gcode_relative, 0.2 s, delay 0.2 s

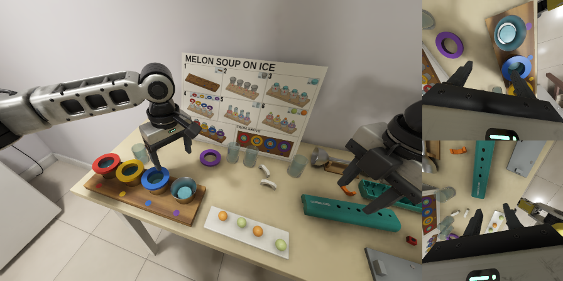R 331 -222 164, 1 0 -100, -91 -41 0, 46. L 412 171 101, 0 0 -100, -77 63 0, 85. Base. Head 10 42. Camera 122 15 442, 73 13 -67, 17 -98 0

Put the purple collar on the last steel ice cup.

T2 G91 G1 X29.7 Y-25.3 Z-1.5 A0.0 B0.0 C0.0 S87.7
